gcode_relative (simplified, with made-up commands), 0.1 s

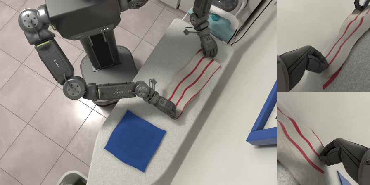R 540 247 893, 40 26 -88, 62 64 47, 0, tips 15 37 103, 18 45 103, 5 38 98, -11 63 102, -23 65 92. L 318 523 893, 34 6 -94, -93 -16 -34, 0, tips 16 -37 103, 17 -45 102, 4 -38 98, -11 -64 102, -24 -66 92. Camera 693 37 2003, -25 8 -96, 31 95 -1

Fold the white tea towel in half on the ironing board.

G4 P0
